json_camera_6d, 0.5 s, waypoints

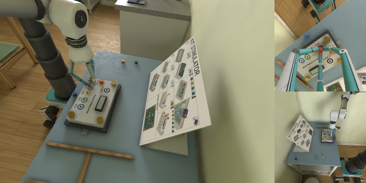R -215 -37 618, -9 62 78, 96 -15 23, 12, tips 0 -12 199, 11 7 199, -11 6 199. Base. Camera 557, 8 -62 -78
{"arm": {"position": [-0.215, -0.037, 0.618], "rotation": [-0.261, -0.772, 0.579, 0.961, -0.151, 0.231], "gripper": 0.012, "thumb": [0.000, -0.012, 0.199], "index": [0.011, 0.007, 0.199], "middle": [-0.011, 0.006, 0.199]}, "base": [0.000, 0.000, 0.000]}

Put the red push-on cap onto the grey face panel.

{"arm": {"position": [-0.216, -0.032, 0.624], "rotation": [-0.261, -0.773, 0.579, 0.961, -0.152, 0.230], "gripper": 0.000, "thumb": [0.000, -0.004, 0.197], "index": [-0.002, 0.000, 0.194], "middle": [0.002, 0.000, 0.194]}, "base": [0.000, 0.000, 0.000]}
